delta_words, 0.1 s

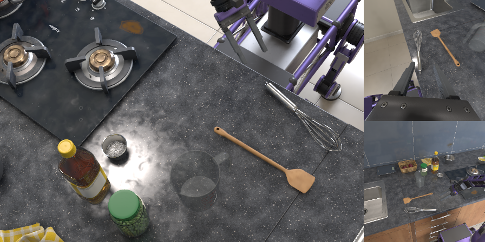R 64 1218 822, 43 68 -60, -87 12 -48, 50. Camera 2243, -9 88 46, 100 10 0

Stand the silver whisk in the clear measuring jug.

R right 17 down 25 near 2 tipaway 7 ccw 4 tipleft 8
